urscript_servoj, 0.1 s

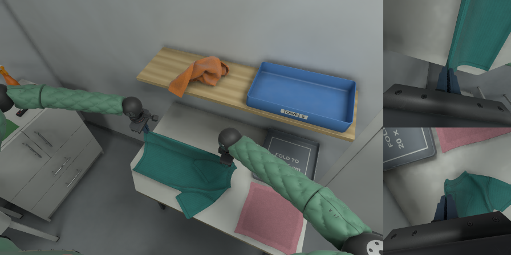R joints 107 66 -120 119 -99 70 -28, 687 -383 156, 15 -2 -99, -98 16 -15, 3. L joints 98 33 -108 107 84 -71 -24, 757 48 157, 14 -2 -99, -98 16 -15, 3. Torso joints 676. Base. Camera 170 -420 1072, 57 22 -79, 27 -96 -7
servoj([1.8731, 1.1558, -2.0887, 2.0704, -1.7252, 1.2277, -0.4800]) # right
rq_move(248) # right
servoj([1.7088, 0.5729, -1.8883, 1.8725, 1.4641, -1.2411, -0.4126]) # left
rq_move(247) # left
set_torso([0.676])
set_base([0.000, 0.000, 0.0000])

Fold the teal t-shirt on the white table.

servoj([1.8335, 1.1266, -2.0858, 2.0145, -1.7482, 1.1853, -0.4926]) # right
rq_move(254) # right
servoj([1.6780, 0.5499, -1.8922, 1.8144, 1.4309, -1.2174, -0.4319]) # left
rq_move(254) # left
set_base([0.000, 0.000, 0.0001])
